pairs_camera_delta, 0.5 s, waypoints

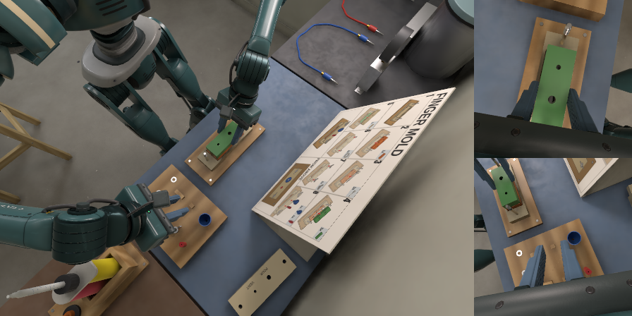R -128 104 518, 42 0 91, 61 74 -28, 24. L -25 -66 674, -28 62 73, -74 -63 25, 42. Base. Camera 672, -2 -34 -94

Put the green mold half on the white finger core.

R: position x=+0 y=+0 z=+0 grip=+50 | L: position x=+0 y=+0 z=+0 rotation rx=+0.0 ry=+0.0 rz=+0.0 grip=+14 | base forward=+0 left=+0 turn_left=+0.0
